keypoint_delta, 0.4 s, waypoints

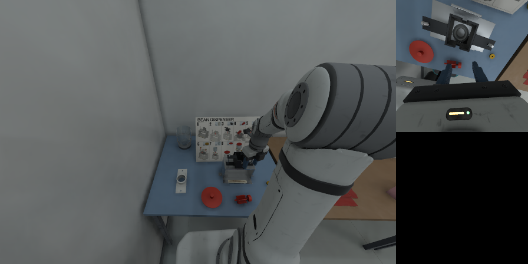R 257 537 408, 1 100 -2, 93 0 36, 49. Base. Camera 728, 0 63 78, 100 0 0

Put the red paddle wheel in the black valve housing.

R520539450534494453467503517 B500500500
